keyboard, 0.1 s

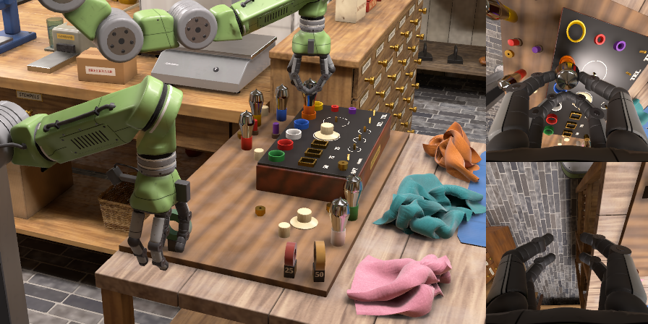R -135 669 1075, 0 100 0, 38 0 93, 40, tips 18 -28 146, 18 28 146, -18 28 146, -18 -28 146. L 163 652 1801, 0 100 0, 99 0 -12, 30, tips 18 23 145, 18 -23 146, -18 -5 145, -18 4 145. Base. Camera 821, 0 43 90, 100 0 0

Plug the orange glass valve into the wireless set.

L> x15 thumb 0 15 12 index 2 -19 23 middle 0 -15 24 ring 0 15 24
